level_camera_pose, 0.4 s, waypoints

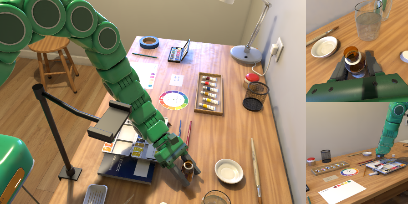R 123 698 423, 63 51 -59, -69 0 -73, 46. Camera 725, 0 67 74, 100 -1 0
R531674356563551441431500427046

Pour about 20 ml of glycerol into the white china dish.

R531675356563551441431500427038
